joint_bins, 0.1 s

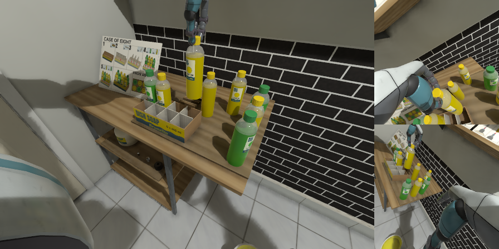R joints 127 58 -51 126 96 -89 30, 576 -158 343, 0 0 -100, 77 64 0, 119, tips 21 -14 152, 30 130 154, 6 130 155. L joints 25 118 34 119 91 -73 62, 652 372 355, 1 0 -100, -96 -29 -1, 21, tips 21 -37 153, 30 -81 154, 6 -75 154. Torso joints 274. Base. Camera 244 55 451, 58 49 -65, 65 -76 0

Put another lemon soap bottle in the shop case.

128 128 128 128 128 128 128 255 128 128 128 128 128 128 128 128 128 133 121 123 131 123 124 131 14 128 128 128 128 128 128 128 128 128 128 128 128 128
